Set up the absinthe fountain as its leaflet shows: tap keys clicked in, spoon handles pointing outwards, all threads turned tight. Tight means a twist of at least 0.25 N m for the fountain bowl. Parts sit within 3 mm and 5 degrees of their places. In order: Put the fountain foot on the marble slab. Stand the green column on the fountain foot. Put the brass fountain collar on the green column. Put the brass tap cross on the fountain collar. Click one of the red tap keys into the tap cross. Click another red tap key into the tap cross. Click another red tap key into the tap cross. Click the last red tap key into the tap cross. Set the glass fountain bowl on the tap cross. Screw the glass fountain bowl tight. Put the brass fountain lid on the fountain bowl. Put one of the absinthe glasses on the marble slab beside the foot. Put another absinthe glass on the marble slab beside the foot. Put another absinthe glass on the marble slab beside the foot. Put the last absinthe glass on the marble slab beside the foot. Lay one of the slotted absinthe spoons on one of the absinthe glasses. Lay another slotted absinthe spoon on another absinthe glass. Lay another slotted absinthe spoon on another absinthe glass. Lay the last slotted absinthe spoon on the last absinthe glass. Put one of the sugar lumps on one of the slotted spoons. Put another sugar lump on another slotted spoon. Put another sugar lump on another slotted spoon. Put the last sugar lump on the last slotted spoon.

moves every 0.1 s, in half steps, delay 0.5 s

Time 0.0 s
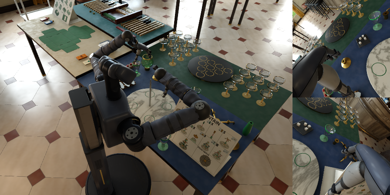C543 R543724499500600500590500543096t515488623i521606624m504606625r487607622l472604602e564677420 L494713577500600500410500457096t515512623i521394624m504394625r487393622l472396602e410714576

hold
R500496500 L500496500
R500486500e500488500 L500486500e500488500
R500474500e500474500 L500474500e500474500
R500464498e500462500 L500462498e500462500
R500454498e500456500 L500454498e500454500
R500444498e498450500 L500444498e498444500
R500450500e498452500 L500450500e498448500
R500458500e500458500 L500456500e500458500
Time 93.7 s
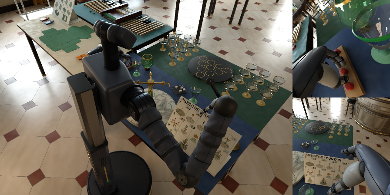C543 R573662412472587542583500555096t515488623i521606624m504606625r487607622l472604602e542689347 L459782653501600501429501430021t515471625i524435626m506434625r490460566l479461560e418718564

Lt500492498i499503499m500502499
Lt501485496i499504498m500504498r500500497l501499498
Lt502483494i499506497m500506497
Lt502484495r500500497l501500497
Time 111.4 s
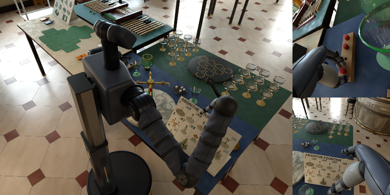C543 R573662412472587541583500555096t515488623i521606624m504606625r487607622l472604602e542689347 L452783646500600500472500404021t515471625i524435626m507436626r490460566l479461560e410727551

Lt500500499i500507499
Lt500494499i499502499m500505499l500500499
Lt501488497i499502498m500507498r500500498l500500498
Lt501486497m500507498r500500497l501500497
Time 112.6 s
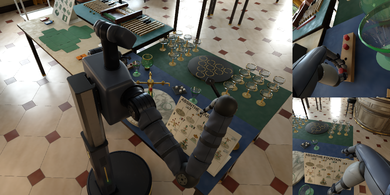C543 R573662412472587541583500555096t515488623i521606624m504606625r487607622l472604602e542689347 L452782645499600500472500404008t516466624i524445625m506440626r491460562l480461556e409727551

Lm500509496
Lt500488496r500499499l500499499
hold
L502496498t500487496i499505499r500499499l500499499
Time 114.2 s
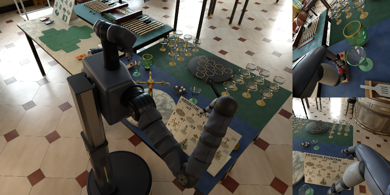C543 R573662412472587541583500555096t515488623i521606624m504606625r487607622l472604602e542689347 L466747625499600500451500413007t515466624i524447625m506440626r490457556l478458551e400723550

L562444401496532500500
L560444399496536500500
L557444397498538500500
L557446397498540500500
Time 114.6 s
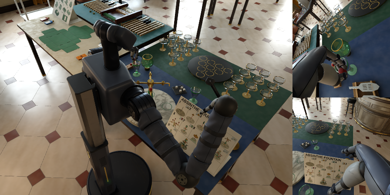C543 R573662412472587541583500555096t515488623i521606624m504606625r487607622l472604602e542689347 L479733605499600500435500424007t515466624i524447625m506440626r490457556l478458551e401721553

L561454397498540498500e559470546
L567464396498538498500e562460550
L569478398498534500500e579472538
L575488397498532500500e601492519
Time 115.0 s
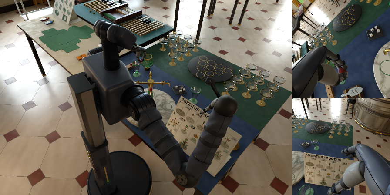C543 R573662412472587541583500555096t515488623i521606624m504606625r487607622l472604602e542689347 L492721583498600500418498442007t515466624i524447625m506440626r490457556l478458551e407718559

L579494395498532500500e608492511
L579496397498532500500e610496498
L576500403498530498500
L569504412498526498500
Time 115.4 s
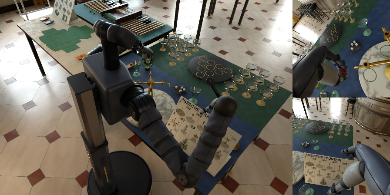C543 R573662412472587541583500555096t515488623i521606624m504606625r487607622l472604602e542689347 L507712558498600500405498470007t515466624i524447625m506440626r490457556l478458551e424711571

L544518441498518500500
L521530474
L505524493500502498500
hold
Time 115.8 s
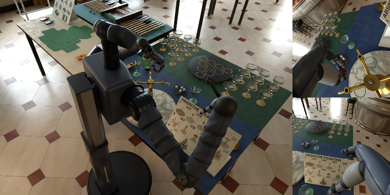C543 R573662412472587541583500555096t515488623i521606624m504606625r487607622l472604602e542689347 L522711539497600500401497490007t515466624i524447625m506440626r490457556l478458551e442710572

hold
hold
L502508500498502498500
L502514502
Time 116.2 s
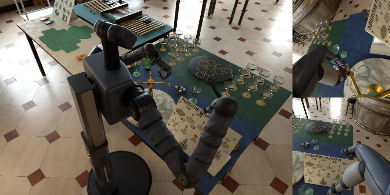C543 R574662412472587542583500555096t515488623i521606624m504606625r487607622l472604602e542689347 L530716528497600500400497501007t515466624i524447625m506440626r490457556l478458551e455713567

L500516504
L500516502
Lt501486495
L500504498
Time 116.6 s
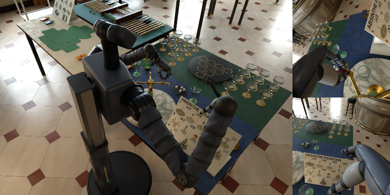C543 R573662412472587542583500555096t515488623i521606624m504606625r487607622l472604602e542689347 L530716528498600500400498502007t515466624i524447625m506440626r490457556l478458551e454714566

hold
hold
L500506500t501484494i498506497m499512494
L500516500t501480493i498507497m499514494
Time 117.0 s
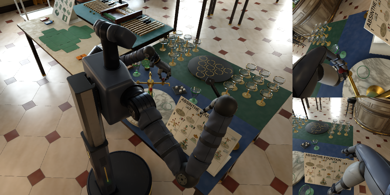C543 R573662412472587541583500555096t515488623i521606624m504606625r487607622l472604602e542689347 L530720529498600499400498502007t515466624i524447625m506440626r490457556l478458551e451715566

L500520500t501480492m499514493
L498520500i498507497
L500520500
L500522502
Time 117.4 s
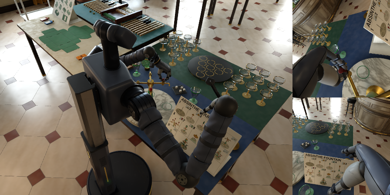C543 R573662412472587542583500555096t515488623i521606624m504606625r487607622l472604602e542689347 L530720528498600499400498502007t515465624i524447625m506440626r490457556l478458551e451716566

L498522502
L498518504
L499508506
L499498506
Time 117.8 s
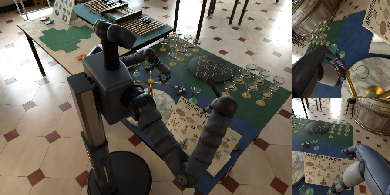C543 R573662412472587542583500555096t515488623i521606624m504606625r487607622l472604602e542689347 L530723528499600499400499502006t515465624i523447625m505440626r490457556l478458551e449717565

L499490506
L498484504
L500486500
hold
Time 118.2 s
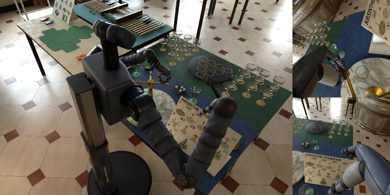C543 R573662411472587542583500555096t515488623i521606624m504606625r487607622l472604602e542689347 L530724528499600499400499503006t516465624i523448624m505441625r490457556l478458551e448717565

Lt499479492i499505498
hold
Lt499484495i499504499m500509497
L500500500t500494499i500501500m500503499
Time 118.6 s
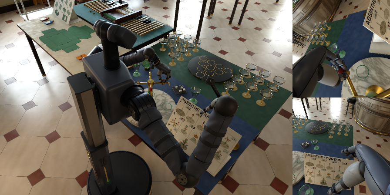C543 R573662412472587541583500555096t515488623i521606624m504606625r487607622l472604602e542689347 L530722528498600499400498502006t516466624i523448624m505441625r490457556l478458551e450716566

L500502500t500501500i500499500m500499500
Lt500502500i500498500m500498500
L500502500t500503499i500496499m500497499
Lt500504500i500495500m500496500
L500498500t500506500i500489501m501492500r500500503l500501504
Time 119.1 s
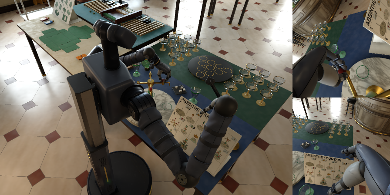C543 R573662412472587541583500555096t515488623i521606624m504606625r487607622l472604602e542689347 L530722528498600499400498502007t516466624i523448625m505441625r490457556l478458551e450716566

L500488500t500504500i500490501m501495500r500501504l500501503
L500476500i500492501r500502507l501502505
L498460500t499500500r500501504l500500503
L500450500r500499504l500499503
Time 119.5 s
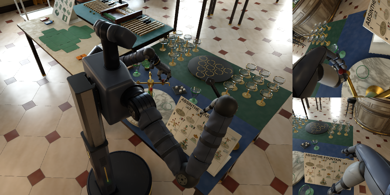C543 R573662412472587542583500555096t515488623i521606624m504606625r487607622l472604602e542689347 L530722528498600499400498502013t516469624i523445624m505438625r490457556l478458551e450716566

L500466500r500500502l500500503
L500488500r500500502l500500502
hold
Lr500501501l501501501
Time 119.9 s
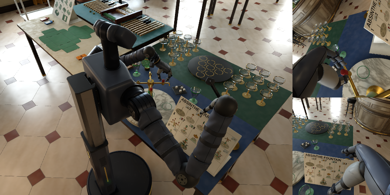C543 R573662412472587542583500555096t515488623i521606624m504606625r487607622l472604602e542689347 L530718528498600499400498502025t516474624i523434625m506432625r490459561l478460555e451715566

L496500504500498500500t500502500i500498500m500498500r500501502
L485502526500488500500r500501501
L467506552500478500500
L450508580500466500500
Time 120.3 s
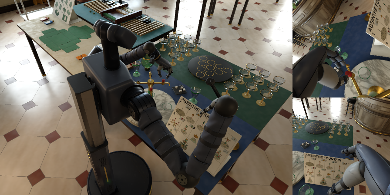C543 R573662412472587542583500555096t515488623i521606624m504606625r487607622l472604602e542689347 L530712528498600499400498502026t515473624i523433626m506432625r490459564l478460558e455713567

L438510599500458500500
L433510610500454500500
L433510610502454500500
L435514608502456500500
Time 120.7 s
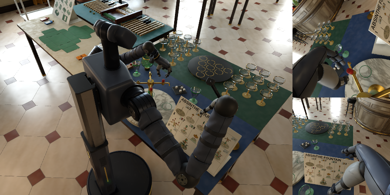C543 R574662412472586542583500555096t515488623i521606624m504606625r487607622l472604602e542689347 L528713532498600499400498496029t515475624i523431626m506431625r490460566l479461559e453712568

L437520607500460500500e401478497
L439526607500464500500
L439532607502466500500
L439534607502468502500
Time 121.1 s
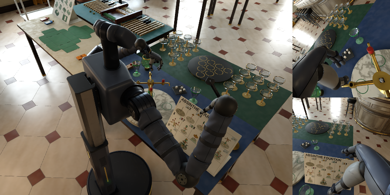C543 R573662412472587542583500555096t515488623i521606624m504606625r487607622l472604602e542689347 L515715554499600498406499466030t515475624i523431626m506430625r490460566l479461559e433710572

L441536607502468502500
L443538607502468500500
L443540607502464500500
L445544606502460502500
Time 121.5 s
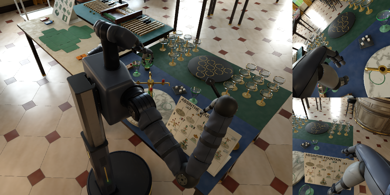C543 R573662412472586542583500555096t515488623i521606624m504606625r487607622l472604602e542689347 L502720577500600498420499440030t515475624i523431626m506430625r490460566l479461559e411705572

L447548604502456502500
L451550604502452500500
L453554604502450500500
L459560601502456500500
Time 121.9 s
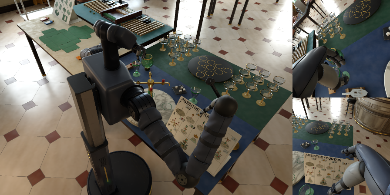C543 R573662412472587542583500555096t515488623i521606624m504606625r487607622l472604602e542689347 L489727600500600499437499423030t515475624i523431626m506430625r490460566l479461559e398701568

L464568598502464500500
L470576594500472502500
L474582591502480502500
L479586587502486500500
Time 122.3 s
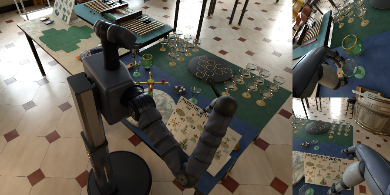C543 R573662412472587542583500555096t515488623i521606624m504606625r487607622l472604602e542689347 L477738623500600499466499406030t515475624i523431626m506430625r490460566l479461559e397704566

L484586578502488500500
L492578555502492500500
L499568528
L503540508
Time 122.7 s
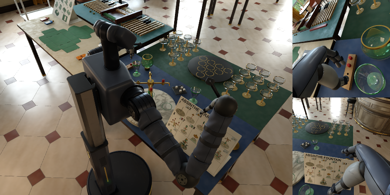C543 R573662412472587542583500555096t515488623i521606624m504606625r487607622l472604602e542689347 L468755647500600499492499400030t515475624i523431626m506430625r490460566l479461559e408710567

hold
L504500500
hold
hold
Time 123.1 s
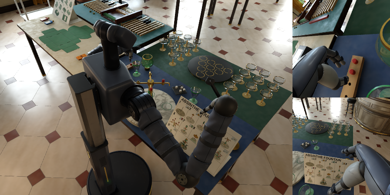C543 R573662412472587541583500555096t515488623i521606624m504606625r487607622l472604602e542689347 L465770659500600499498499400030t515475624i523431626m506430625r490460566l479461559e418713569

L506522499500498500500
L508542499
L506542499
L502528502t500495500i500505500m500504500
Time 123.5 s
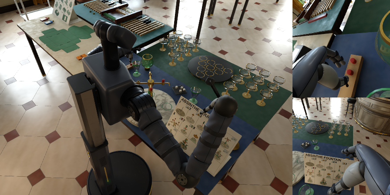C543 R573662412472587542583500555096t515488623i521606624m504606625r487607622l472604602e542689347 L465774659500600500498500400030t515475624i523431626m506430625r490460566l479461559e420714568

L500518500i500506500
Lt500495500i500506500m500504500
Lt500496500i500506499m500504500
L500500500t500496500i500506499m500504500
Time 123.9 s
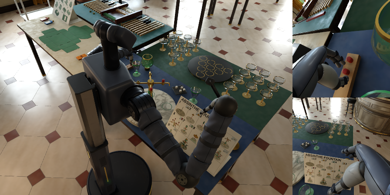C543 R573662412472587542583500555096t515488623i521606624m504606625r487607622l472604602e542689347 L467779659500600500499500400030t515475624i523431626m506430625r490460566l479461559e423715568

Lt500496500i500506500m500504500
Lt500496500m500504500
Lt500501500i500505500m500505500
Lt501497499i500501499m500501499
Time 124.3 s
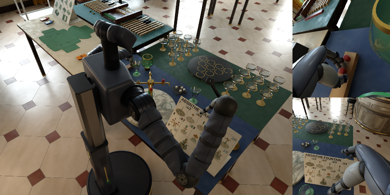C543 R573662412472587541583500555096t515488623i521606624m504606625r487607622l472604602e542689347 L467783659500600500499500400019t515470624i523437626m506435625r490460566l479461559e426716568

Lt501491497i499503498m500502498r500500498l500500499
Lt502484495i499504498m500504498r500500497l500500497
Li499505498m500505498l501500497
L500498500t501487496i499506498m500506498r500500497
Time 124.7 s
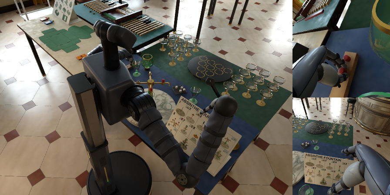C543 R573662412472587541583500555096t515488623i521606624m504606625r487607622l472604602e542689347 L467783659500600500499500400011t515467625i524443626m506439625r490460566l479461559e426716568

L500492500m500508497r500500497l501499498
L500482500l500500498
L500468500r500500497l500500498
L500460500l500500498
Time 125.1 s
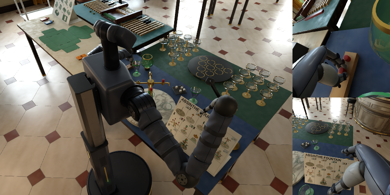C543 R573662412472587541583500555096t515488623i521606624m504606625r487607622l472604602e542689347 L467783659500600500499500400009t515465624i524444625m506438625r490460563l479461557e426716568

L498462498r500499497l500499498
L498470498
L500484500
Lr499499499l500499499
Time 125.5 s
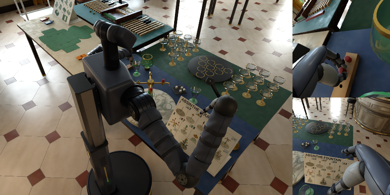C543 R573662412472587541583500555096t515488623i521606624m504606625r487607622l472604602e542689347 L467780659500600500499500400008t515465624i524444625m506439625r491460561l479460555e425716568

hold
hold
L506476485500514500500r500499499l500499499
L515448470500532500500
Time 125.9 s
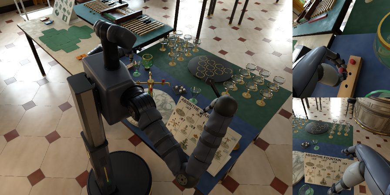C543 R573662412472587542583500555096t515488623i521606624m504606625r487607622l472604602e542689347 L467773659500600500499500400008t515465624i524444625m506439625r491459558l479460552e421714568

L521420453502548500500e426466502
L526404441500560500500
L529398433500566500500
L529400429500568500500
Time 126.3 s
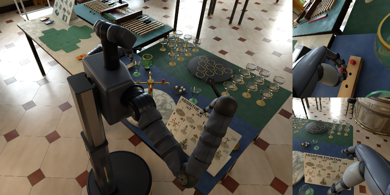C543 R573662412472587541583500555096t515488623i521606624m504606625r487607622l472604602e542689347 L467772659500600500498500400008t515465624i524444625m506439625r490459557l478459552e421714569

L528408421498568500500
L525416411498568500500
L520426401498570500500
L515432394498570500500e466482488
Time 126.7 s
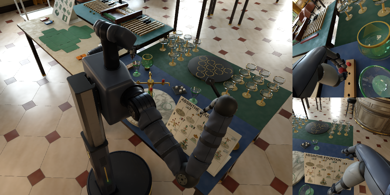C543 R573662412472587541583500555096t515488623i521606624m504606625r487607622l472604602e542689347 L472755649500600501461501408008t515465624i524444625m506439625r490458556l478458551e407708569

L514438392500568498500e478498486
L515442394498568498500
L515446396498568500500
L513452400498568500500
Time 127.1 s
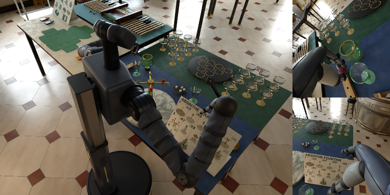C543 R573662412472587541583500555096t515488623i521606624m504606625r487607622l472604602e542689347 L477736631500600502422501438008t515465624i524444625m506439625r490458556l478458551e395695570

L514456402498570498500
L512458402498570498500
L512464402498568500500
L511470400500568500500
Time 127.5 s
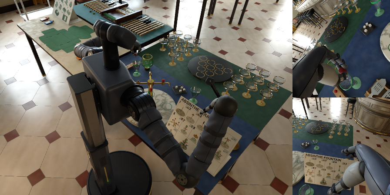C543 R573662412472587541583500555096t515488623i521606624m504606625r487607622l472604602e542689347 L480723608501600502401502483008t515465624i524444625m506439625r490458556l478458551e389692567

L511478396498568498500
L509486394498568498500e521440528
L505494395498566500500t500489496m499508496r500499500e527468525
L503500395498564500500e548532519
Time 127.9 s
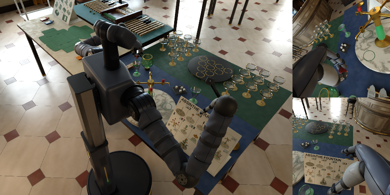C543 R573662412472587541583500555096t515488623i521606624m504606625r487607622l472604602e542689347 L483714587502600501406502533008t515465624i524444625m506439625r490458556l478458551e390690569

L507504393498564498500
L506506391498566498500
L507508393498564500500
L505510399498560500500
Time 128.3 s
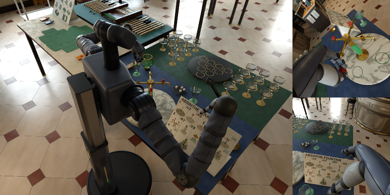C543 R573662412472587541583500555096t515488623i521606624m504606625r487607622l472604602e542689347 L485710565503600500433502575008t515465624i524444625m506439625r490458556l478458551e394680575

L502520429498542500500
L500530466498520500500
L499524490498506500500
L498510498
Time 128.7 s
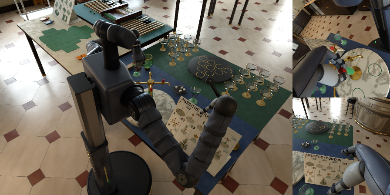C543 R573662412472587541583500555096t515488623i521606624m504606625r487607622l472604602e542689347 L486711541503600498476503597008t515465624i524445625m505439625r490457556l478458551e408690578

hold
hold
L504506500502500500500
L504514502504500502500
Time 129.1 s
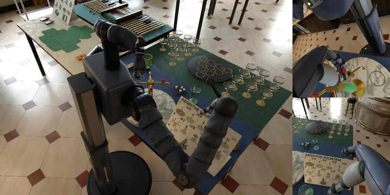C543 R573662412472587541583500555096t515488623i521606624m504606625r487607622l472604602e542689347 L487716529502600497502503600008t515465624i524445625m505439625r490457556l478458551e423701577

L502516502
L500514502
L500508500
hold
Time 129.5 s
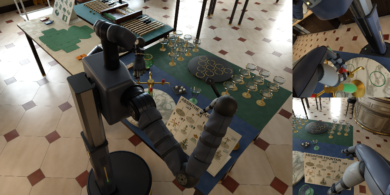C543 R573662412472587541583500555096t515488623i521606624m504606625r487607622l472604602e542689347 L487716529502600496502504600008t515465624i524445625m505439625r490457556l478458551e423701577

L500500500
hold
Lt500486496m500509496
L500508500t500482494i498507497m500511495
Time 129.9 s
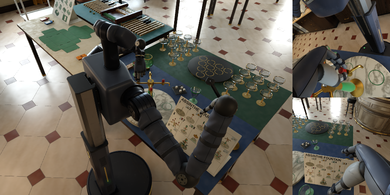C543 R573662412472587541583500555096t515488623i521606624m504606625r487607622l472604602e542689347 L487719529501600498502502600008t515465624i524445625m505439625r490457556l478458551e423702576

L500516500
L500520500t500482493
L500520500
L502520500
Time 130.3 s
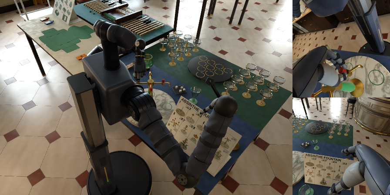C543 R573662412472587542583500555096t515488623i521606624m504606625r487607622l472604602e542689347 L487720529501600498502502600008t515465624i524445625m505439625r490457556l478458551e423702576

L502524500
L502522500
L504514500t502480493i499507498m500508498
L504506500
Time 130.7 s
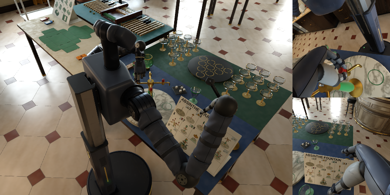C543 R573662412472587542583500555096t515488623i521606624m504606625r487607622l472604602e542689347 L487723529501600498502502600007t515464624i523445624m505439624r490457556l478458551e422703576

L504496500
L504488500
L504484500
L502488500i498507497m500510496
